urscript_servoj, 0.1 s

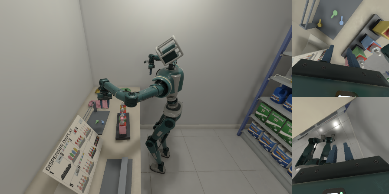R joints 128 80 -111 126 -75 99 35, 332 -333 282, 0 0 -100, 18 -98 0, 22. L joints 101 73 -95 96 -93 96 -20, 445 445 232, 1 12 -99, -67 -74 -10, 42. Torso joints 440. Base. Camera -207 1205 883, 31 -81 -50, -93 -38 4
servoj([2.2375, 1.3947, -1.9406, 2.1909, -1.3124, 1.7341, 0.6174]) # right
rq_move(205) # right
servoj([1.7552, 1.2711, -1.6624, 1.6743, -1.6214, 1.6831, -0.3423]) # left
rq_move(158) # left
set_torso([0.440])
set_base([0.000, 0.000, 0.0000])

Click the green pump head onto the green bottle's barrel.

servoj([1.7242, 1.1894, -1.6527, 1.5884, -1.6411, 1.6648, -0.0119]) # left
